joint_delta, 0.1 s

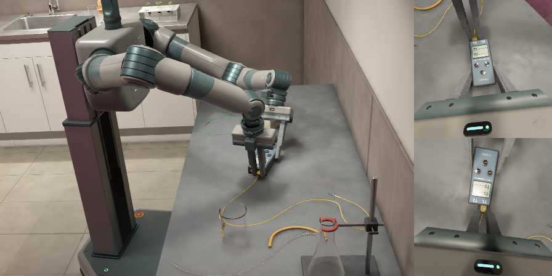R joints -61 136 37 96 -61 50 -48, 630 -327 27, 4 18 -98, 98 -18 0, 16. L joints 64 -1 -57 70 -105 83 -42, 639 -202 22, -10 -56 -82, -98 18 0, 64. Torso joints 666. Base. Camera 863 -1675 868, -25 85 -46, 97 24 -9

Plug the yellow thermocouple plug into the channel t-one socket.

R500493501499503502491493 L499497499497499498500490 B500500500
